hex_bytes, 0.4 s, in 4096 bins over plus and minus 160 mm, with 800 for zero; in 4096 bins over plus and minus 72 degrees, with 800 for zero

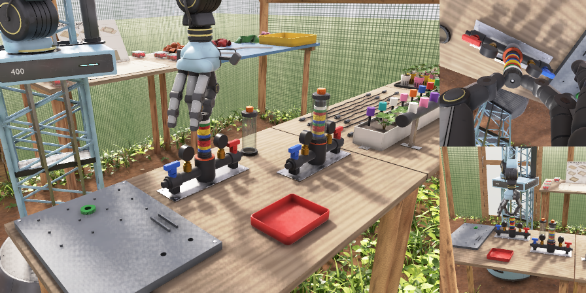R -50 279 937, -1 100 0, -43 0 -90, 22, tips 0 -25 175, 30 97 175, 0 21 177, -30 97 175. Camera 459, -1 37 93, 100 2 0

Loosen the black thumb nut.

7FD7FE8057F980133EF3B8008008008007F080C8008008008007E280B
